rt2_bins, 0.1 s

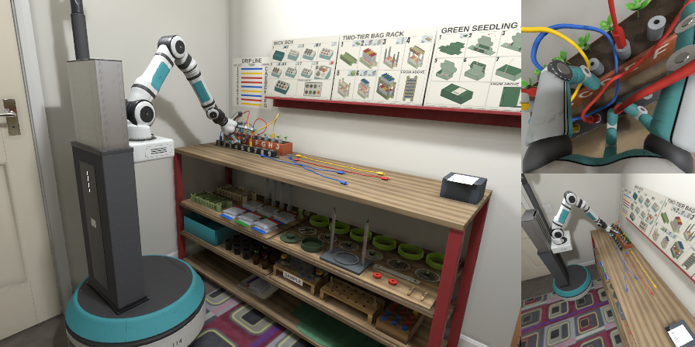R 742 90 850, 77 -9 -63, -64 -8 -76, 50, tips 0 -31 133, 113 -36 129, 14 31 132, -13 30 131, -118 -38 124. Base. Camera -623 -1312 1173, 71 65 -27, 68 -74 2

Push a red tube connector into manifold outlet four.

0 128 128 128 128 128 128 169 128 128 128 128 128 128 129 127 129 127 127 129 128 127 128 128 128 128
